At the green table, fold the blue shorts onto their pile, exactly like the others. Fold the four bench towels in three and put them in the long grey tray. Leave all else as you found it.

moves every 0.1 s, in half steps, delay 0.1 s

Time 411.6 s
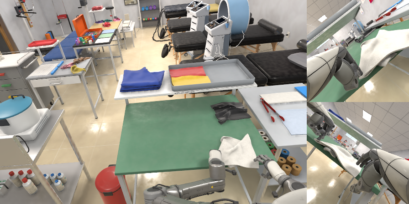C534 R628750427486578561483437576069t512508634i525594635m507594635r489594631e721721345 L567751444507594533481534408000t522453587i521459630m506453581r489456572e480705364

R517464484486500498500 L464506523498500501500
R512464492485500496500 L463504525
R506466499485500496500 L464504527498498501500i499499500
R502466505485500496500 L465504529i499498501
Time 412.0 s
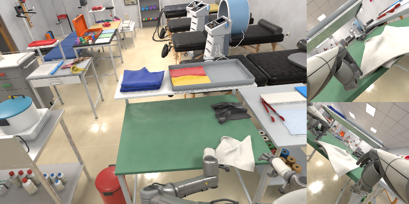C534 R631743425488585552481447582069t512508634i525594635m507594635r489594631e725716349 L561751450507595531482532407000t522453587i521460629m506453581r489456572e477702364

R503464507482500495500e504472544 L465504533i499496502e491480509
R503466512482502495500e502468549 L466504537498500501500i499495502
R501470513482502495500 L469504538
R499474513483500497500 L471504537i498494503
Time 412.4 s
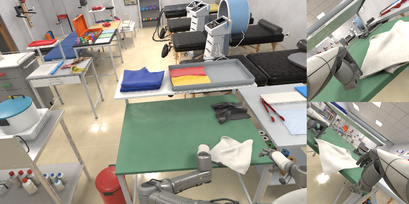C534 R632737427491591541480458589069t512508634i525594635m507594635r489594631e726710358 L554751457506595530482531407000t522452587i521460629m506453581r489456572e475697366

R499478513485502496500 L473504538
R498480516486504498500 L476504539i498494503
R495482518486504498500 L477504541498500501500
R494484520488504497500 L479504542i498495502
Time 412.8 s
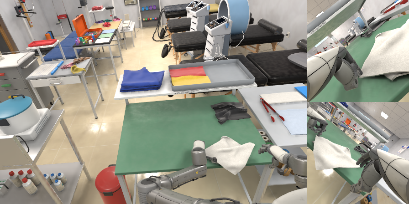C534 R632734430493595530481469593069t512508634i525594635m507594635r489594631e724706366 L549751466506595529481530406000t523452587i520457631m506453581r489456572e476695369

R493484523488504497500 L480504544
R494486525486504498500 L482504543i498495502
R494488525486504498500 L482504543
R494490525488504497500 L484504542e516490526
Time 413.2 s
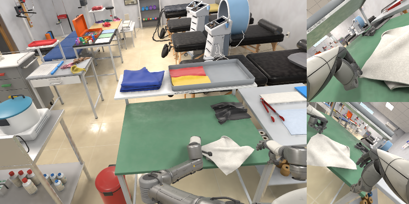C534 R630731435496598521483479596069t512508634i525594635m507594635r489594631e721702373 L546751475506596529481530406000t523452587i520457631m506453581r489456572e478693373

R493492523487504495500e482478539 L485504544e519488529
R493494523488504497500 L486504543498500501500e523492527
R493496523490504498500 L488504542e525496526
R492496521491506500500 L489504544e525494526
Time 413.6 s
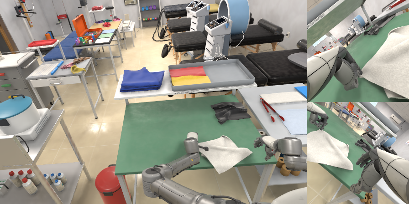C534 R629730439498599512486488598069t512508634i525594635m507594635r489594631e717699380 L543751484506596528481529406000t523452587i520457631m506453581r489456572e482690378

R492496521491506500500 L489504544
R492496521493506499500 L489504544501498502500
R492498521493506499500 L491504543
R489498520493506499500 L492504545i499496502
